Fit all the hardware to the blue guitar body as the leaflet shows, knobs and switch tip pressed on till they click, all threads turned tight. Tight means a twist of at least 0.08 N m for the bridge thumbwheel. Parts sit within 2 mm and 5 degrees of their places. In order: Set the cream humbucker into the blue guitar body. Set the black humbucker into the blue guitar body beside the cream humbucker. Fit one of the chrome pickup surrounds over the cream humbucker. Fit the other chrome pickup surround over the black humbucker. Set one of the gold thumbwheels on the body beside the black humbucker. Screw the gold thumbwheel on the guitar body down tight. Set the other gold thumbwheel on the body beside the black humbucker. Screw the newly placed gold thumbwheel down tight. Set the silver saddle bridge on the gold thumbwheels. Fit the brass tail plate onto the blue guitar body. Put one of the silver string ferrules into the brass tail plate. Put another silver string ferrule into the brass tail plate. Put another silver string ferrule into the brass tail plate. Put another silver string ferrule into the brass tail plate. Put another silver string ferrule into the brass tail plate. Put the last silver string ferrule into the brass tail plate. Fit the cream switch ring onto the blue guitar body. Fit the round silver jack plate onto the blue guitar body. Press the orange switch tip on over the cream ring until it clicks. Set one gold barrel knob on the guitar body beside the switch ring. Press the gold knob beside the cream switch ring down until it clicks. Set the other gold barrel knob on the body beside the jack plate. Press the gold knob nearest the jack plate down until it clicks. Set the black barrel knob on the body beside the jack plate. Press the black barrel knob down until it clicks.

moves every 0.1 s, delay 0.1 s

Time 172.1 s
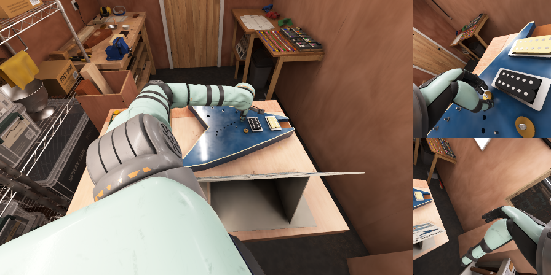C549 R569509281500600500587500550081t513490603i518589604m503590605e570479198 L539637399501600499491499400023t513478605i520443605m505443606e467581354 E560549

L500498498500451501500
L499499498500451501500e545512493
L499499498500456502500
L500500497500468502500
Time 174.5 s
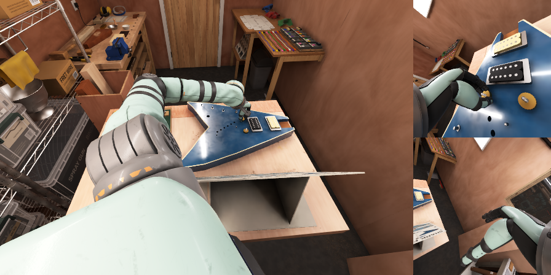C549 R569509281500600500587500550081t513490603i518589604m503590605e570479198 L538638399499600499423499436013t514473604i520448605m505447606e456570356 E560549

L499498500500543499500
L500497500500545499500
L500497499499548499500t498482493
L500498499499550499500
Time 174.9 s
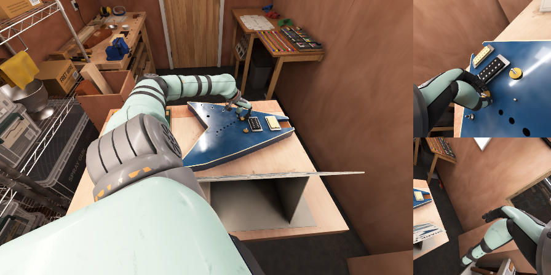C549 R569509281500600500587500550081t513490603i518589604m503590605e569479198 L538638399499600500400499498013t515473604i520448605m505447606e464576356 E560549

L500498500500550499500
L501497498500541499500
L501497497500521500500
L501497497500506501500
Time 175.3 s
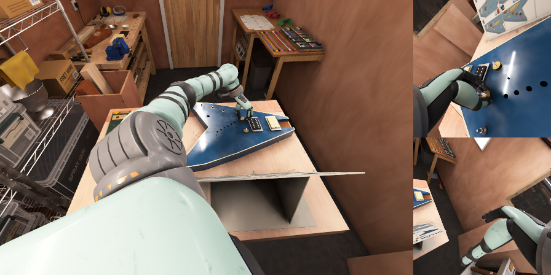C549 R569509281500600500587500550081t513490603i518589604m503590605e569479198 L538638399501600500419501558013t514473604i520448605m505447606e483578356 E560549

L500497498
hold
hold
L500496498500498500500t498490497i499505499m500506498
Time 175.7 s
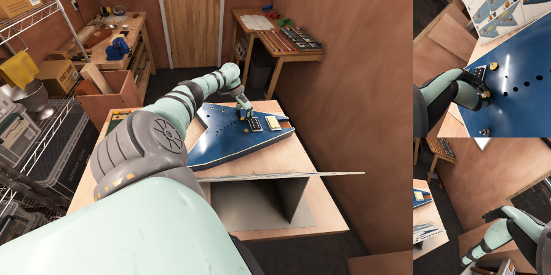C549 R569509281500600500587500550081t513490603i518589604m503590605e570479198 L538638399500600500420500560013t514473604i520448605m505447606e485578356 E560549

L500494498500494500500t500499500i500501500m500501500
L500495499500478500500t500501500i500499500m500499500
L500496499500461500500t500501500i500498500m500498500
L499496498500453500500t500501500i500498500m500497500
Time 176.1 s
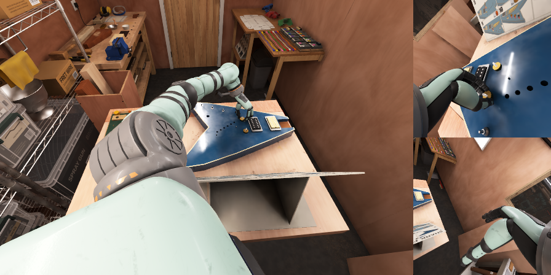C549 R569509281500600500587500550081t513490603i518589604m503590605e569479197 L538637399500600500408500539017t514476605i521446606m505446606e470578355 E560549

L498497497500452500500t500501500i500498500m500497500
L499498498500453500500t500502500m500497500
L500499498500455500500
L501499497500457499500m500499500
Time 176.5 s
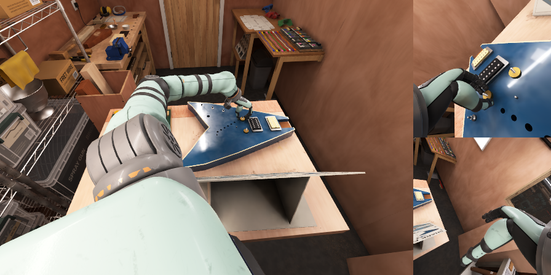C549 R569509281500600500587500550081t513490603i518589604m503590605e570479198 L538637399498600500405498469021t514477605i521444606m505443606e458570356 E560549

L501499498500458499500
L500498499500456499500
L499497499501453500500t499500500i499499500
L499497500501452500500
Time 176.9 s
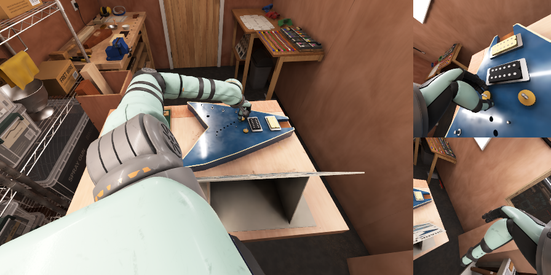C549 R569509281500600500587500550081t513490603i518589604m503590605e569479198 L538637399500600498443499418022t514478605i521444606m505442606e458571356 E560549

L500497500501451500500
L500498500501451501500e535517499
L500498499500451501500
L500498498500451501500
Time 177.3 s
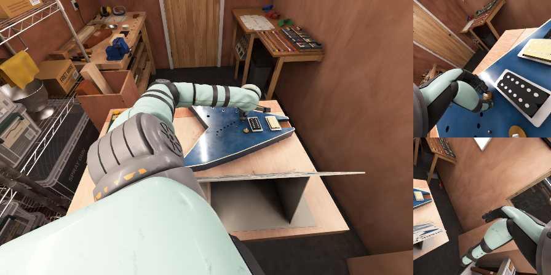C549 R569509281500600500587500550081t513490603i518589604m503590605e570479198 L539637399501600499512499401023t513478605i520443606m505442606e472579356 E560549

L500498498500451502500
L499499498500458502500
L499501497500471501500
L499501497500483501500
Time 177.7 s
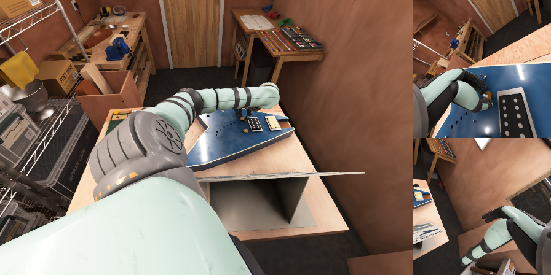C549 R569509281500600500587500550081t513490603i518589604m503590605e569479198 L538637399501600500571500429023t513478605i520443606m505442606e487583353 E560549

L499499498500493501500
L499498498
L499498498500500500500
hold
